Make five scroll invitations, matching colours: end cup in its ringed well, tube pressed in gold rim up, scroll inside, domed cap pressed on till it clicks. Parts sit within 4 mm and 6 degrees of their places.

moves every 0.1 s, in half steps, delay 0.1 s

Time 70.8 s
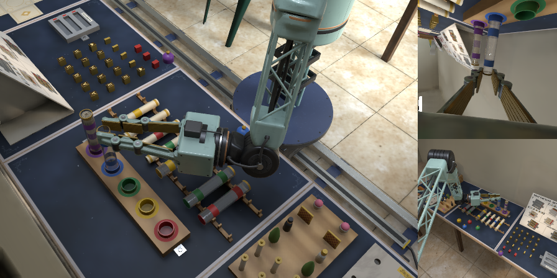C552 R453680390401500513487500401028e552573426

R500516500
R500508500
hold
hold
R500504500
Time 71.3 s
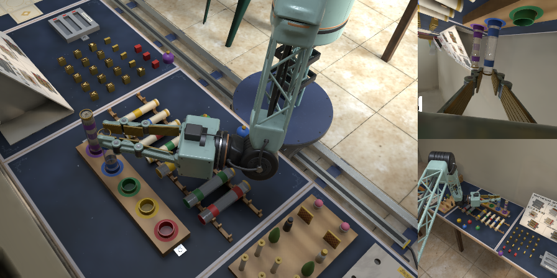C552 R453682390401500513487500401028e552575425

R500502500500500500514
hold
hold
hold
hold
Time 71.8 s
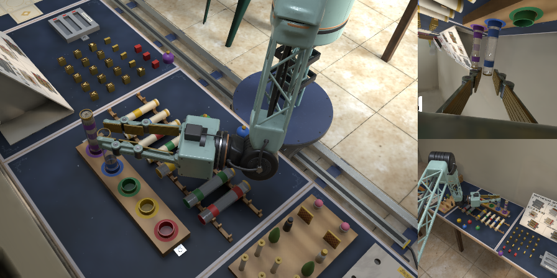C552 R453683390401499513487500401042e552575425

hold
R503496499
R522484497
R545474498494504498497
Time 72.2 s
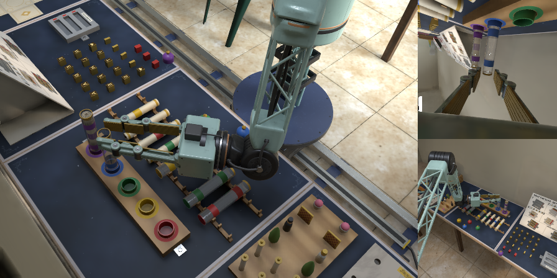C552 R454682390401499513487500401043e552575425

R551478513479520493500
R540492533464538488496
R528502541455548484500
R522508546451550483500
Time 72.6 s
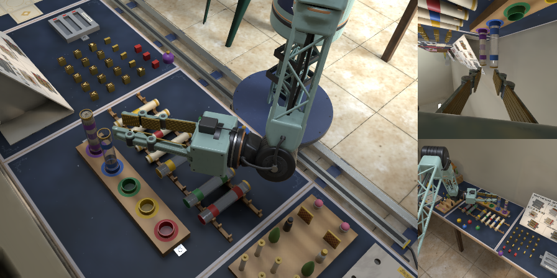C552 R463678394405509529470482406039e559568425

R517512544453546484500
R516510541456544485497
R516514541455546484500
R516516546451550483500
